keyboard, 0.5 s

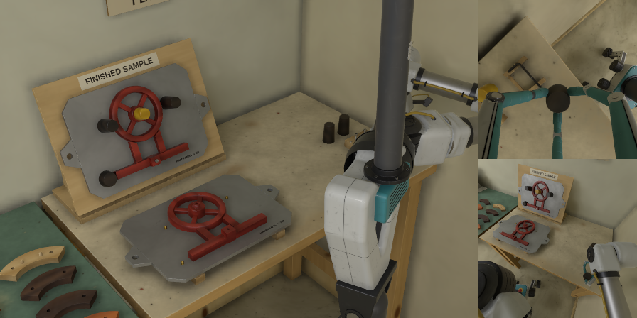R 425 1061 1622, 0 100 0, -51 0 -86, 37, tips 0 -24 199, 22 13 199, -22 13 199. Base. Camera 1141, -1 55 83, 100 2 0

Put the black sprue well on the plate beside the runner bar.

> a131 r8 w5 q5 x14
